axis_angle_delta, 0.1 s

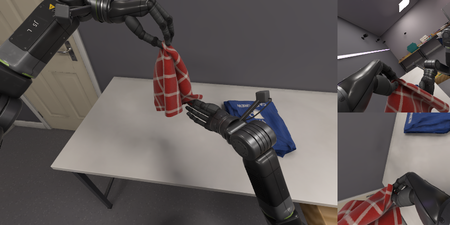R 459 -101 1152, 64 77 9, 58 -40 -71, 0, tips 15 47 121, 21 58 125, 4 56 124, -12 53 122, -28 55 109. L 469 -12 1338, -11 -63 -77, 14 75 -64, 1, tips 15 -41 123, 20 -56 125, 4 -57 125, -12 -52 122, -27 -54 109. Base. Head -3 45. Camera 74 -4 1486, 71 -4 -70, -5 -100 0

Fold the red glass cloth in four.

right position: 0.3 -1.2 1.0; rotation: -0.74 -0.62 0.25 9.8; thumb: 0.1 0.7 -0.2; index: 0.0 -0.8 -0.3; middle: 0.0 -0.2 -0.1; ring: 0.0 0.0 0.0; little: 0.0 0.0 0.0
left position: 0.0 0.0 0.0; gripper: 0.0; thumb: 0.1 -1.3 -0.5; index: 0.0 0.8 -0.3; middle: 0.0 0.5 -0.2; ring: 0.0 0.0 0.0; little: 0.0 0.0 0.0
